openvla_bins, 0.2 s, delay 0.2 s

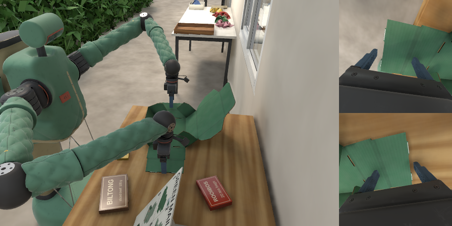R -18 201 1040, 1 80 60, -7 60 -80, 95. L 14 -66 1464, -1 89 46, -7 46 -88, 95. Base. Camera 753, 0 -85 -53

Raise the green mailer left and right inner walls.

128 130 132 128 128 128 220 128 133 128 127 128 128 221 128 128 128
